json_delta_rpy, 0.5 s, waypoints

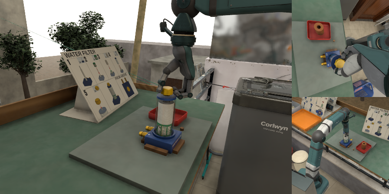R 584 -36 187, 52 30 -80, -69 -40 -60, 25, tips 13 29 124, 23 68 96, 4 71 101. Base. Camera 477 495 351, 28 -90 -32, -95 -31 4

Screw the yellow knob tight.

{"arm": {"position": {"x": 0.4, "y": -1.1, "z": -1.1}, "rotation": {"roll": 0.0, "pitch": 0.1, "yaw": -11.9}, "grip": 0.11, "thumb": {"thumb_x": 3.8, "thumb_y": 12.0, "thumb_z": -3.0}, "index": {"index_x": -0.1, "index_y": -1.5, "index_z": 0.2}, "middle": {"middle_x": 0.0, "middle_y": -0.3, "middle_z": 0.3}}}
